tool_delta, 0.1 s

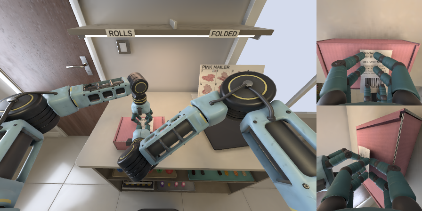R -64 418 291, -2 57 82, 1 82 -57, 0, tips 19 -5 131, 19 6 131, -19 4 130, -19 -8 130. L -80 425 363, 0 100 2, 100 0 2, 17, tips 19 17 131, 19 -17 131, -19 -17 131, -19 17 131. Base. Head 0 41. Camera 523, 0 66 75, 100 0 0

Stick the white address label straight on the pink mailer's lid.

R500500500500500500501t500512494i499486493m499488494r499513494 L499501510500500500499t500501500i500500500m500500500r500500500 B500500500 E501500
